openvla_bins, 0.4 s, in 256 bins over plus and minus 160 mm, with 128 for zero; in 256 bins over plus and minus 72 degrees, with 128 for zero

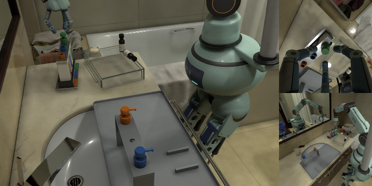R -334 -275 1174, 0 82 57, 90 -25 35, 50, tips 0 -33 146, 28 16 146, -29 16 146. Base. Camera 1413, -1 -82 -57

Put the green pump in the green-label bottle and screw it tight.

128 126 127 127 61 82 90 128 128 129 128 128 128 128 128 128 128 128 128
